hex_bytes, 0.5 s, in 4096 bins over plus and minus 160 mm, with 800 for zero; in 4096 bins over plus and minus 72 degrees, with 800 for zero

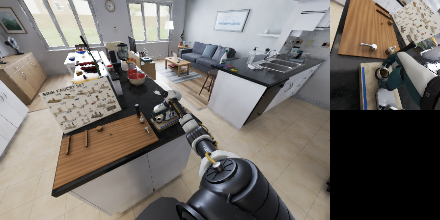R -42 569 596, 0 100 0, -100 0 3, 47, tips 15 16 124, 24 77 125, 6 78 125, -10 40 66, -21 39 59. Base. Head -42 38. Camera 624, 0 63 78, 100 0 0

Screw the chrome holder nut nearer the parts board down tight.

8088047FC800800800A057FF83F8008007BD8017FF7A37FE800800800800800800800800800800800
